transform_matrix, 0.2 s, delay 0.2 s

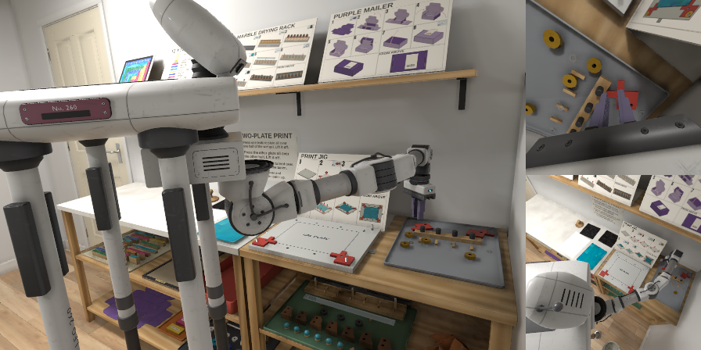R 847 338 871, -1 0 -100, -16 99 0, 16. Base. Camera 238 -739 1326, 5 97 -23, 99 -7 -7
matrix: -0.987 -0.158 -0.008 0.847 -0.158 0.987 -0.004 0.338 0.008 -0.003 -1.000 0.871; gripper: 0.016
base: 0.000 0.000 0.000

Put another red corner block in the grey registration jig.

matrix: -0.904 0.428 -0.006 0.849 0.428 0.904 -0.007 0.336 0.003 -0.009 -1.000 0.864; gripper: 0.056
